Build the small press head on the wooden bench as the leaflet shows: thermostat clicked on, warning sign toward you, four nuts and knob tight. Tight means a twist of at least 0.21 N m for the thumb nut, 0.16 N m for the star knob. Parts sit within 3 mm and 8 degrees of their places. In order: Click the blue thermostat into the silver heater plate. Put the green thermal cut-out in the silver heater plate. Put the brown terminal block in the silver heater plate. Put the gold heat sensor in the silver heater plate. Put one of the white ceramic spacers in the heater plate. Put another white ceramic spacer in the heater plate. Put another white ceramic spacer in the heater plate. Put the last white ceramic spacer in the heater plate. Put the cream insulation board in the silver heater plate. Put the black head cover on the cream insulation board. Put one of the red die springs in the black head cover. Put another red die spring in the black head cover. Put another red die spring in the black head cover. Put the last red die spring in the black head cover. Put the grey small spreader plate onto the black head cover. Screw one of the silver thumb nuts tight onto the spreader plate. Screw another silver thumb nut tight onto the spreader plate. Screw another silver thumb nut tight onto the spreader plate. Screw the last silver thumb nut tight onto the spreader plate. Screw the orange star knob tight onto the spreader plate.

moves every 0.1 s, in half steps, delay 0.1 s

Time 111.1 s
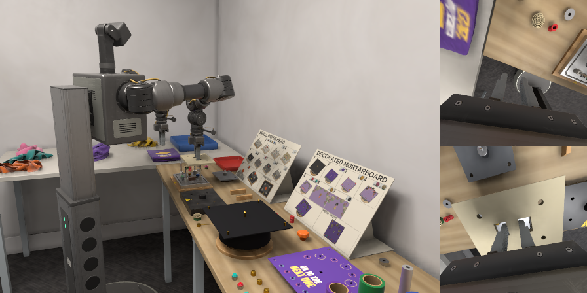C513 R473620672500600500534500406023e503525629 L420615734500600500549500413027e370520755

R480522513e485516517
hold
hold
hold
hold
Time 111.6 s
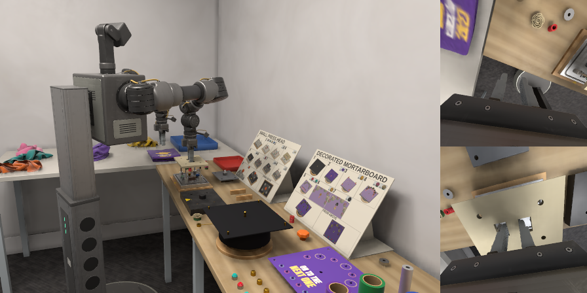C513 R468624674500600500534500406023e501527631 L421615734500600500549500413027e370521755

hold
hold
hold
hold
hold
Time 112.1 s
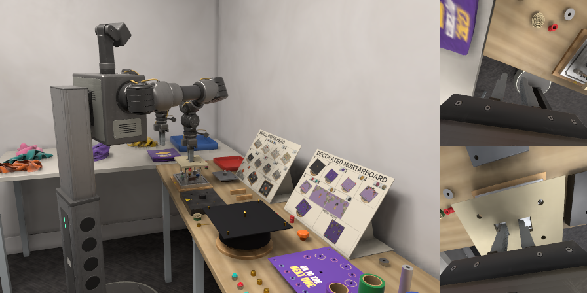C513 R468624674500600500534500406023e501527631 L421615734500600500549500413027e370520755

R500502500
R500504500
R500508500
R500510500
R498510499
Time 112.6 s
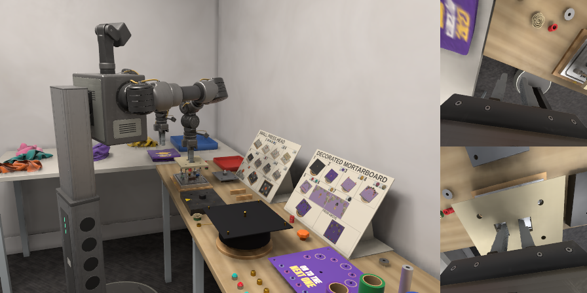C513 R468625675500600500534500406023e501528632 L421615734500600500549500413027e370520755

R498510499
R500510500
R501510498
R501508498
R501508498
